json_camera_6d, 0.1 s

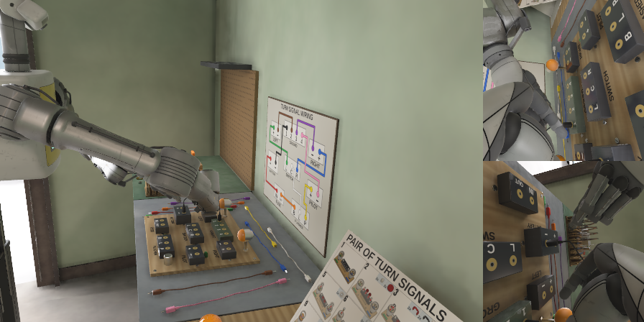R -117 173 1469, 40 58 71, -73 -27 63, 22, tips 14 24 135, 16 77 136, 7 47 80, -11 43 71. L -263 144 1500, 41 59 69, -77 -18 61, 21, tips 14 -25 134, 16 -77 135, 7 -47 80, -11 -43 71. Base. Camera 680, 3 -96 -27
{"right": {"position": [-0.117, 0.173, 1.469], "rotation": [-0.558, 0.767, -0.316, -0.727, -0.269, 0.632], "gripper": 0.022, "thumb": [0.014, 0.024, 0.135], "index": [0.016, 0.077, 0.136], "middle": [0.007, 0.047, 0.080], "ring": [-0.011, 0.043, 0.071]}, "left": {"position": [-0.263, 0.144, 1.500], "rotation": [-0.485, 0.784, -0.387, -0.773, -0.177, 0.609], "gripper": 0.021, "thumb": [0.014, -0.025, 0.134], "index": [0.016, -0.077, 0.135], "middle": [0.007, -0.047, 0.080], "ring": [-0.011, -0.043, 0.071]}, "base": [0.000, 0.000, 0.000]}

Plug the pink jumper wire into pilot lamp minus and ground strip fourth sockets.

{"right": {"position": [-0.116, 0.165, 1.455], "rotation": [-0.578, 0.741, -0.342, -0.722, -0.269, 0.638], "gripper": 0.021, "thumb": [0.014, 0.024, 0.134], "index": [0.016, 0.077, 0.135], "middle": [0.007, 0.047, 0.081], "ring": [-0.011, 0.043, 0.072]}, "left": {"position": [-0.259, 0.142, 1.494], "rotation": [-0.507, 0.780, -0.367, -0.747, -0.185, 0.639], "gripper": 0.021, "thumb": [0.014, -0.025, 0.133], "index": [0.016, -0.076, 0.135], "middle": [0.007, -0.047, 0.080], "ring": [-0.011, -0.043, 0.071]}, "base": [0.000, 0.000, 0.000]}
